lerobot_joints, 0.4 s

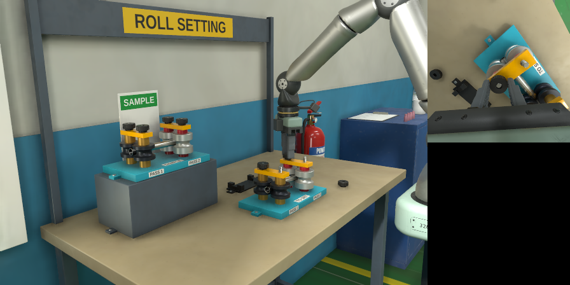R joints 71 18 -13 114 5 48 128, 97 -439 983, 0 0 -100, 57 82 0, 33. Torso joints 518. Base. Camera 1135 193 1272, -72 -66 -20, -67 74 -3
{"j1.pos": 71.0, "j2.pos": 18.1, "j3.pos": -13.5, "j4.pos": 114.3, "j5.pos": 5.3, "j6.pos": 48.4, "j7.pos": 127.6, "grip.pos": 30, "t1.pos": 518.2, "forward.pos": 0.0, "left.pos": 0.0, "turn_left.pos": 0.0}

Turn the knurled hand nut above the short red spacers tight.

{"j1.pos": 69.1, "j2.pos": 18.1, "j3.pos": -15.7, "j4.pos": 114.5, "j5.pos": 6.4, "j6.pos": 48.0, "j7.pos": 136.9, "grip.pos": 43, "t1.pos": 518.2, "forward.pos": -0.1, "left.pos": 0.0, "turn_left.pos": 0.0}
